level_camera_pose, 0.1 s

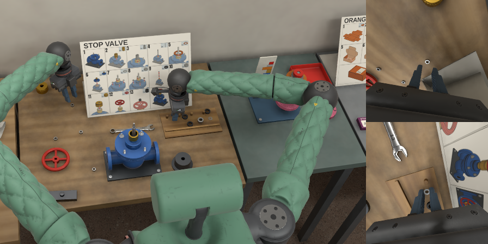R 122 1634 1294, 0 100 0, -15 0 99, 14. L -284 1603 1334, 16 98 -13, 63 0 78, 25. Base. Camera 2437, 8 79 61, 100 -10 0
R531908573500600500485500599014 L429901584516598487563500578025 B500500500

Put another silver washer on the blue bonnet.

R530902572500600500486500599009 L429901584517598487563500578025
